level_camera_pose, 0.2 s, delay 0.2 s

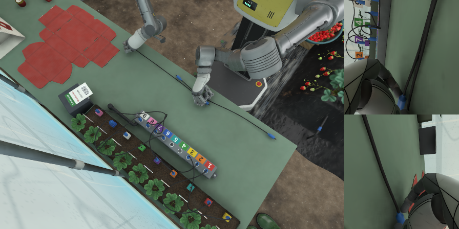R -270 991 748, -55 70 45, -63 -1 -77, 10, tips 17 32 122, 18 70 124, 7 47 80, -11 43 72. L 140 991 405, 50 71 -49, 70 0 72, 11, tips 17 -31 123, 18 -70 124, 7 -47 80, -11 -44 71. Base. Camera 1817, -3 95 32, 100 3 0
R433748437445570545437499423010t500500500i500500500m500500500r500500500 L535748351550571451570500572011t500500500i500500500m500500500r500500500 B500500500

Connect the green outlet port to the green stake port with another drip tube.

R433748437445571545437500423008t500502500i500498500 L535748351550571451570500572009t500498500i500502500
